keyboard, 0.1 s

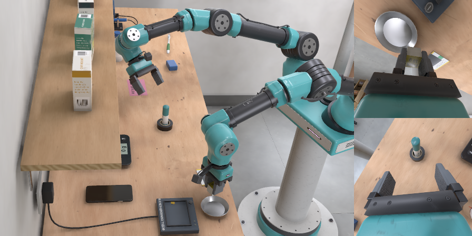R -17 1067 1658, 55 68 -49, -67 0 -75, 94. L 215 1141 1199, 0 100 1, -58 -1 81, 29. Camera 1200, 5 59 81, 100 -8 0

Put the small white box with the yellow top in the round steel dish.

L> d1 f1 s12 x13
